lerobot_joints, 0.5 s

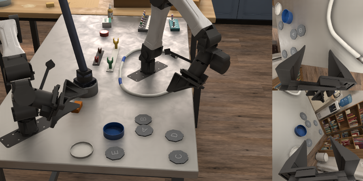R joints -21 -43 148 46 28 52, 241 -192 175, 54 74 -41, 49 11 86, 75. L joints 1 12 114 61 55 15, 297 188 65, -12 -58 -81, -31 80 -52, 75. Camera 1070 -743 838, -61 58 -54, 69 72 -1
{"right_j1.pos": -21.4, "right_j2.pos": -43.4, "right_j3.pos": 147.6, "right_j4.pos": 45.7, "right_j5.pos": 27.9, "right_j6.pos": 52.5, "right_grip.pos": 100, "left_j1.pos": 1.1, "left_j2.pos": 12.4, "left_j3.pos": 114.5, "left_j4.pos": 60.6, "left_j5.pos": 54.7, "left_j6.pos": 14.8, "left_grip.pos": 100}

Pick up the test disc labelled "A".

{"right_j1.pos": -16.0, "right_j2.pos": -40.9, "right_j3.pos": 145.4, "right_j4.pos": 45.9, "right_j5.pos": 29.2, "right_j6.pos": 48.5, "right_grip.pos": 100, "left_j1.pos": 11.5, "left_j2.pos": 12.2, "left_j3.pos": 110.6, "left_j4.pos": 56.9, "left_j5.pos": 61.4, "left_j6.pos": 7.8, "left_grip.pos": 100}
